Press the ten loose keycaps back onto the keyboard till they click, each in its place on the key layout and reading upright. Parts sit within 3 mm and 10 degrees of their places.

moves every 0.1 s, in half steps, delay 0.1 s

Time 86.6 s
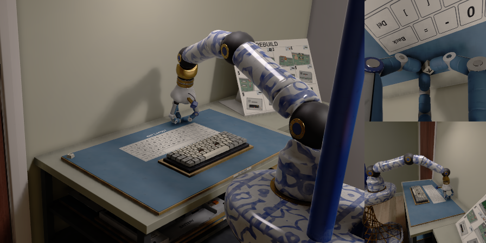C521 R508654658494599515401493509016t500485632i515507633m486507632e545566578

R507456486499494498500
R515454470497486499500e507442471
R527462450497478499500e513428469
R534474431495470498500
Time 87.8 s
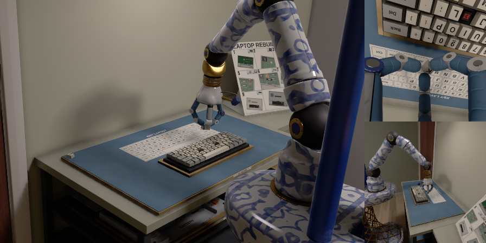C521 R531642613496600503417498444016t500485632i515508633m486507632e561529556

R536510426495468493500
R526514448496478495500
R514512472497486497500
R507508486
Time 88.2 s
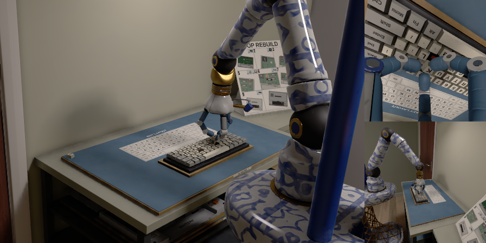C521 R537644598500600500432500427016t500485632i515508633m486507632e566523549

R502502495499498498500
hold
R500500500
hold
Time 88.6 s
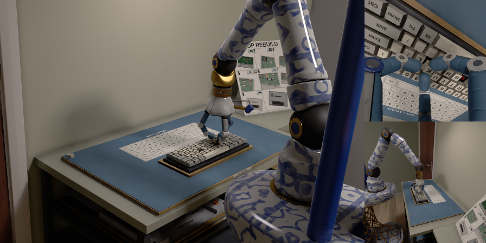C521 R538645597500600499433500426016t500485632i515508633m486507632e566523549

R500502500500498500500
R496506500500492500500
R496510500500492500500
R497510499
R499508498
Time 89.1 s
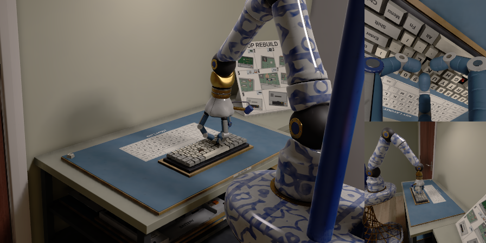C521 R537646597501600499436500423016t500485632i515508633m486507632e565523550

R500506500
R500504500
R500502500
hold
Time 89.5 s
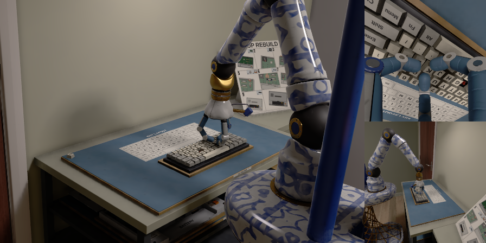C521 R537648597500600499436500423016t500485632i515507633m486507632e565524551

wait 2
Ri498500499m502500499
Rt500498500i500501499m500501499
Rt500497501i501502500m498503500
Rt500496501i502502500
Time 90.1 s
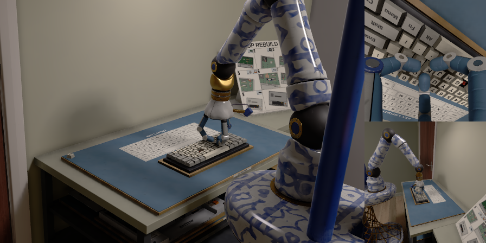C521 R537648597500600499436500423017t500484632i515508632m485507632e565524551

Rm498502501
hold
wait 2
R498494496t500506500i496498500m504498500
R497490493
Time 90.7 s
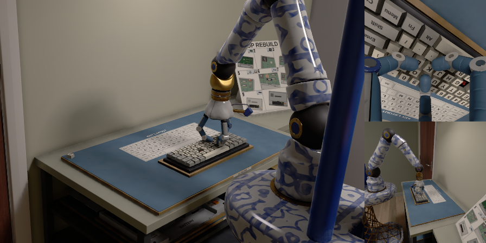C521 R537648597500600499436500423022t500481632i516509632m484509632e565524551

R497492493i496498500m504497500
R496498495t500504500i496498500m504497500
Rt500504500i496498500m504497500
R500504500t500504500i496497500m505498500
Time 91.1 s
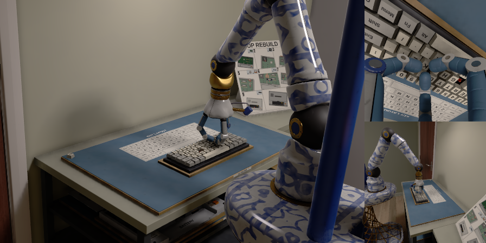C521 R537646596500600500436500423010t500488633i512507633m489506633e565523549

R502510499t500504500i496497500m505498500
R502518499t500504500i496497500m505498500
R500520500t500505500i495498500m504497500
R500524500t500502500i498499500m501499500
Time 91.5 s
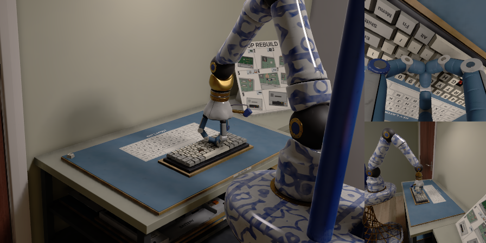C521 R537648596500600500436500423001t500492632i508504632m493504632e565524550

R500526500t500501499i498499499m502498499
hold
Rm502498500
Rt500501501
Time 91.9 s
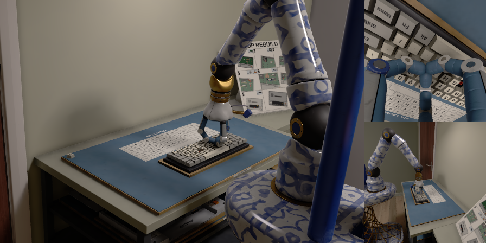C521 R537648596500600500436500423001t500492631i508504631m493504631e564524551

R500520500
R500506500t500496502i502502502m498501502
R497488499t500488503i509506502m490506502
R488478498500508500500t500483503i514509502m484509502
R475474493501518497500t500486502i513508501
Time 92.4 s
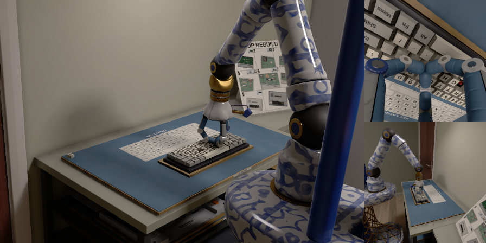C521 R536647596500600500435500424013t500484633i512507632m488507632e565523549

R451480488500534496500t500492500
R428486485501550493500t500497499i504502500
R405492479501566491500
R390498475501578491500t500500499
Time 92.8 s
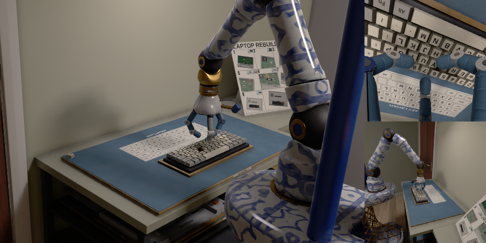C521 R527643593504600500419503442036t500474633i523513633m478513633e559523546

R383500475500582489500
R383500475498584490500e414548491
R385500475494584492500e419554493
R385500475492584492500
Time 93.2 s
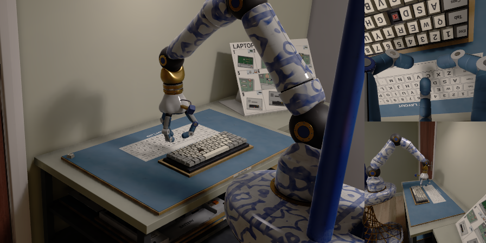C521 R499642587512599494401512507037t500473632i523513633m477513633e536535544

R386500476492584492500
R386502476491582495500
R388502476490582498500
R388500476488584498500
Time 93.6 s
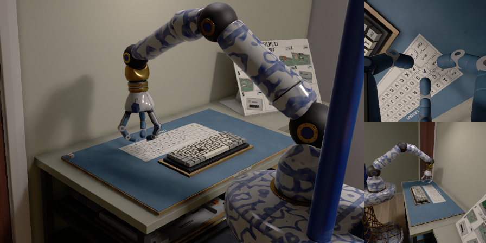C521 R473642581510598481425520563037t500473632i523513633m477513633e522550545

R389500477487584501500
R389502477488584503500
R389504477489584505500
R391508479490582506500
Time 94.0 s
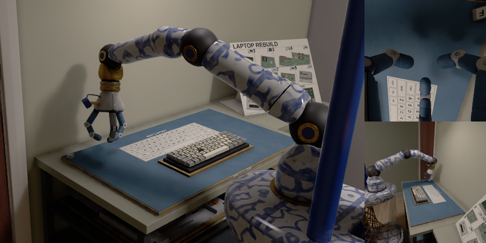C521 R451643575498596471469527591037t500473632i523513633m477513633e516562547

R406520483490572508500
R425530488492556508500
R452524494496536506500
R474514500498522505500
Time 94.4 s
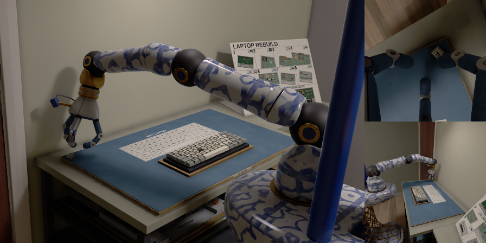C521 R430647570481594470518533593037t500473632i523513633m477513633e511575546

R489512505
R497514503
hold
R501502502
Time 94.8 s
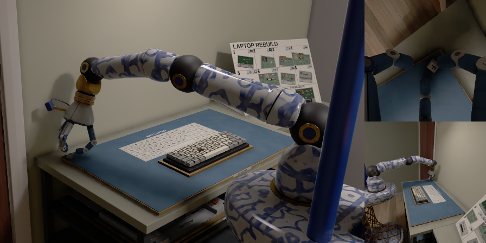C521 R427650570476593471526534590037t500473632i523513633m477513633e510578546

hold
hold
R502506504500506500500t500503500i497499500m503498500
R502512504500510500500t500509500i492496500m508495500
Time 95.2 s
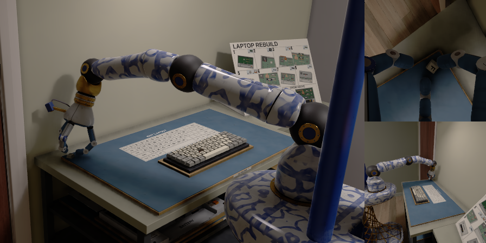C521 R427651570476593472526534590037t500473632i523513633m477513633e510578546

R501514502t500512500i489494500m510494500
R500512500t500500499i498498498m502499498
Rt500500499i498499498m502499498
R500502500t500501500i497498500m503498500
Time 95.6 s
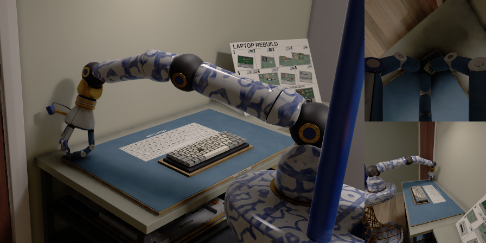C521 R427653571475593473530534589019t500483632i515509633m485508633e510577546

Rt500503501i497498501m503498501
Rt500504501i497498501
Rt500500499i499500499m501500499
Ri498500498m502500498
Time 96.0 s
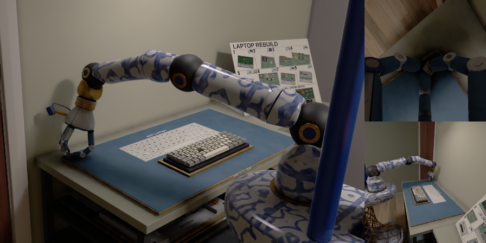C521 R427654571475593473530534589017t500483633i515508633m486507633e510577546

Rt500499499
Rm502500499
hold
hold
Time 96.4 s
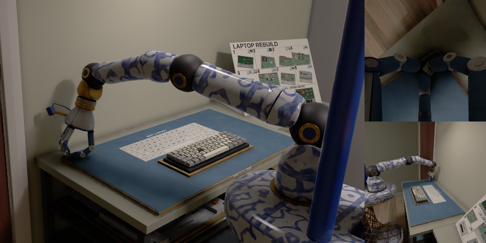C521 R427654571475593473530534589017t500483631i515508632m486507632e510577546

hold
hold
R500486500
R503472501
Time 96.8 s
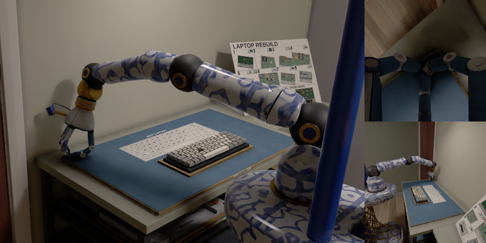C521 R427654571475593473530534589017t500483631i515508632m486507632e510577546

R512460502500496500500
R525456503500492500500
R548460506499484498500
R573470508500474496500
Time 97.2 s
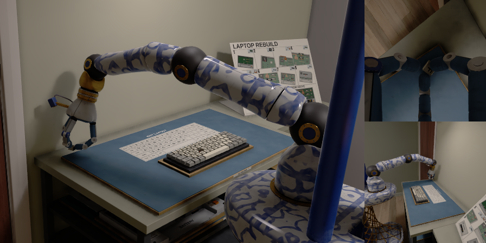C521 R429646571475593472527534590017t500483631i515508632m486507632e512570545

R593482511500466494500
R609492511500462494500
R616498512500458494500
R618498511500458494500e531452502
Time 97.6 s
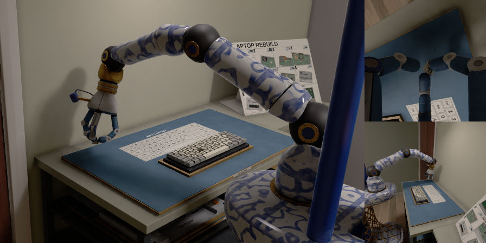C521 R452642573486593467503534594017t500483631i515508632m486507632e521553546

R618500511499458492500
R615500510501458491500
R616500512501458493500
R618500511501458493500
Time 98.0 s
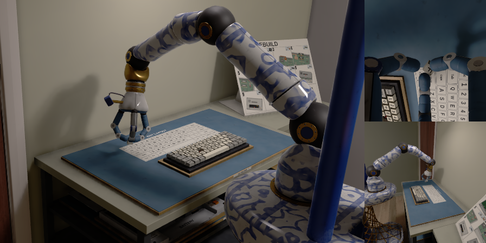C521 R478641576500594465475534591017t500483631i515508632m486507632e529543546

R617502509503456492500
R615502510503456492500
R616500512503458492500
R613502511503460492500
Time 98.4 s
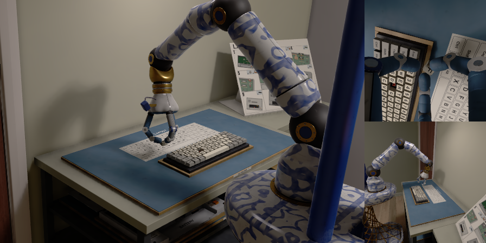C521 R503642578514594469449534579017t500483631i515508632m486507632e537534545

R599506508501464493500
R577510507502472495500
R550510505503482497500
R528508504501490497500
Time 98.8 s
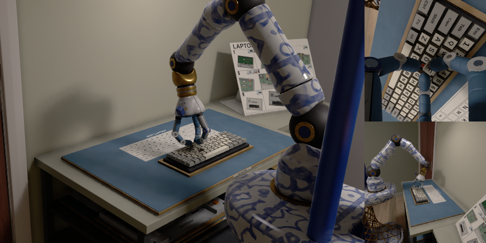C521 R522643580523594475433534566017t500483631i515508632m486507632e542531544

R512504502
hold
hold
hold
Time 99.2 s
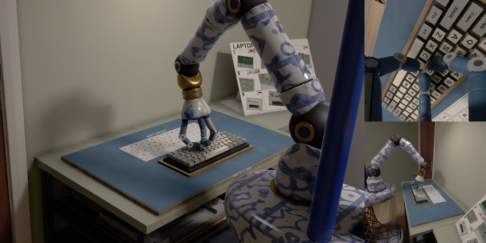C521 R525644580525594476431534564017t500483631i515508632m486507632e543530544

hold
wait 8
R501504502500496500500
R501508502500494500500
R501510502500496500500
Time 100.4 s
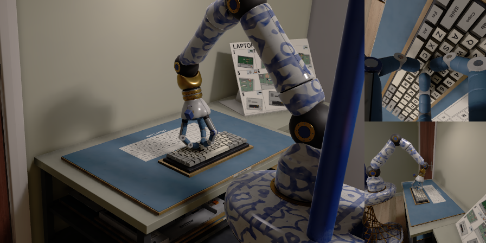C521 R526645580526594477430534562017t500483631i515508632m486507632e542530544

R500510500
R500508500
R500506500
hold
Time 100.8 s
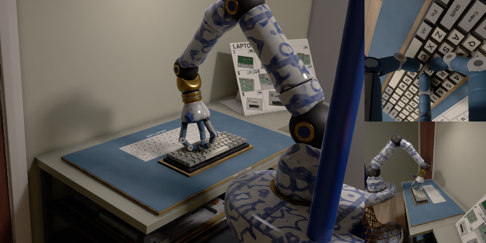C521 R526647580526594477429535561017t500483631i515508632m486507632e542531545

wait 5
Rt500499501i500501500m500501500
Rt500498501i502502500m498502500
Rm497503500
Ri502502501
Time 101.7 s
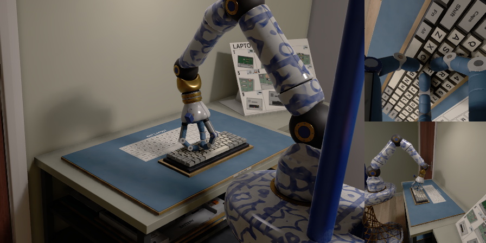C521 R526647580526594477429534561018t500482632i515508632m485507632e542531545

Rt500499500i502502501m498502501
Rm498502501
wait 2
R498496501513500514500t500503500i499500501m501500501
R497492503525500529500t500505501i496498501m503498501
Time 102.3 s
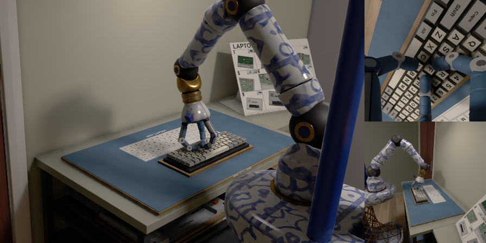C521 R526647580526594477429534561023t500481632i517510632m483510632e542531545

R499494503531500533500t500505500m504497500
R497500503528500531500t500504500i495497500m505497500
R498502501517500519500t500504500i495497500m505497500
R500504500t500504500i495497499m505498500
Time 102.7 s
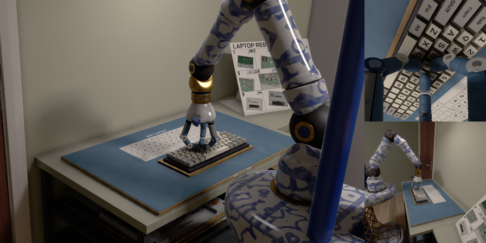C521 R524646582502600499424502565012t500487633i512507633m487507633e553522537

R498510501t500504500i495497499m505497499
R500516500t500505500i495497500m505497500
R502520499t500505500i496497500m504497500
R502524499i496498500m504498500
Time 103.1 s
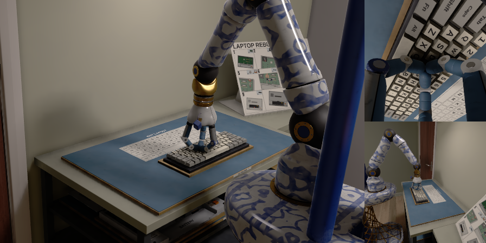C521 R524648582501600500424501566002t500491632i507504632m492505632e552522538

R500526500t500499500i500499500m501500500
Rt500501500i498499499m502499499
Rt500501500
hold
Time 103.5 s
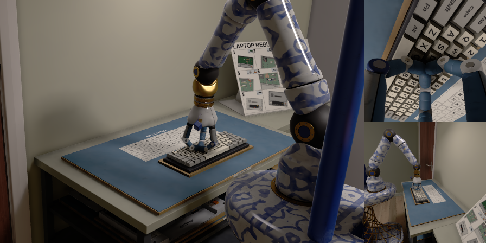C521 R524648582500600500424500566001t500492631i507504631m492504631e552523539

R500520500t500501502i499499501m502499501
R500504500t500495505i505503505m495503505
R500484500500500500500t500479512i518510511m483510511
R502458499504500505500t500471512i528516512m473515512
R503434497510500509500t500473508i524513508m477513508
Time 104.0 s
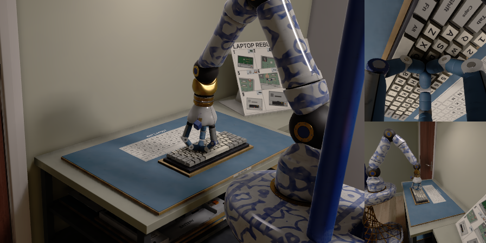C521 R524647582500600500424500565012t500486636i512507635m487507635e553522537

R503416497522500517500i514508503m486508503
R503406497532500524500
R505410496536500528500
R505422496537500530500
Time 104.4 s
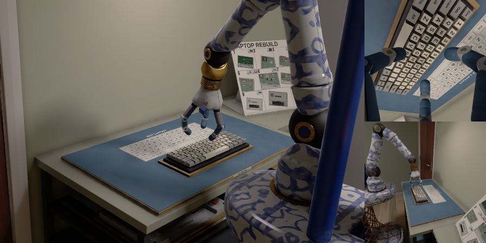C521 R524629582488598516426481564064t500460644i535520643m465520643e568513524

R503442497531500526500
R501460497521500519500
R499480498510500509500
hold
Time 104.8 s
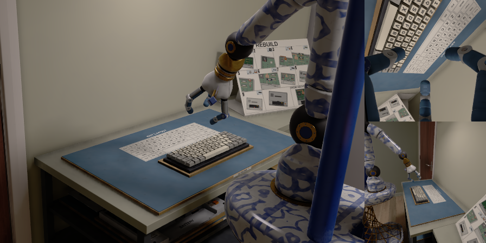C521 R524616582470588537432453556066t500459644i535520643m465520643e586510511

R500502500500500500500
hold
R500500500
hold
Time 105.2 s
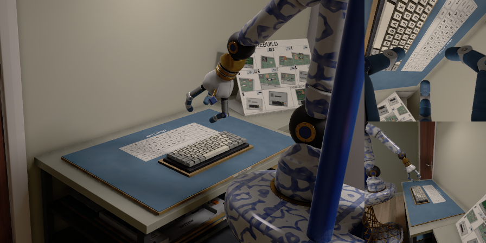C521 R524615582469587538433451556066t500459644i535520643m465520643e587510510

hold
hold
hold
hold
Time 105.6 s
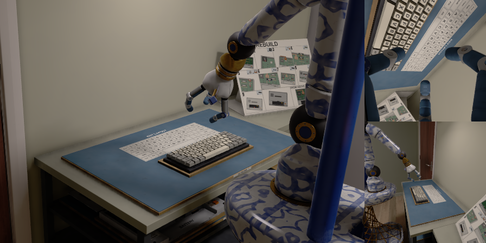C521 R524615582469587538433451556066t500459644i535520643m465520643e587510510

hold
hold
hold
hold
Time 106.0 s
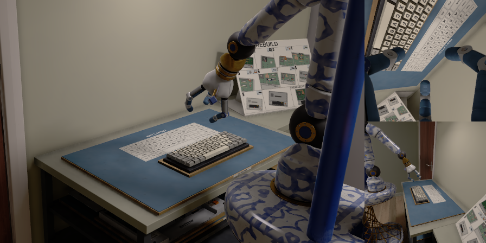C521 R524615582469587538433451556066t500459644i535520643m465520643e587510510

done
